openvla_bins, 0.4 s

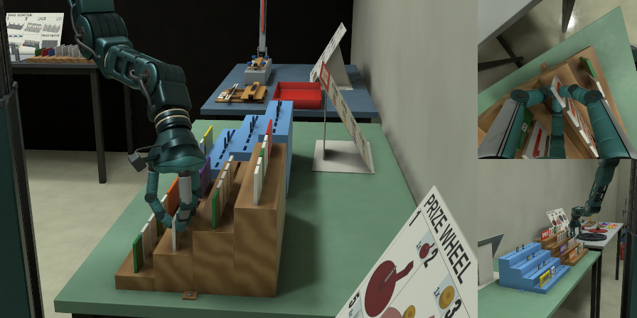R -105 106 1025, 0 98 22, -40 -20 90, 9, tips 0 -13 152, 10 6 151, -12 7 152. Base. Camera 519, -1 -95 -30

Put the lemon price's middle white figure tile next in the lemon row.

127 86 115 128 128 128 0 128 128 128 128 128 128 128 128 128 128 128 128
